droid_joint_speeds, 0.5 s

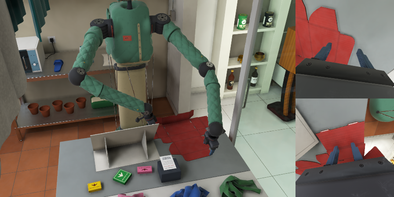R joints 79 23 -119 99 77 -45 -15, 657 48 808, -3 25 -97, -100 -10 1, 38. L joints 65 28 -79 46 81 -88 -68, 944 349 835, -27 -3 -96, 96 9 -27, 80. Torso joints 845. Base. Camera 2221 -292 2138, -82 16 -55, 20 98 -2

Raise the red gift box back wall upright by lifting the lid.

[-0.05, 0.00, -0.02, 0.04, -0.17, 0.02, 0.25, 0.17, 0.00, -0.03, -0.01, 0.03, -0.02, -0.01, -0.07, 0.27, -0.001, 0.000, 0.000, 0.000]
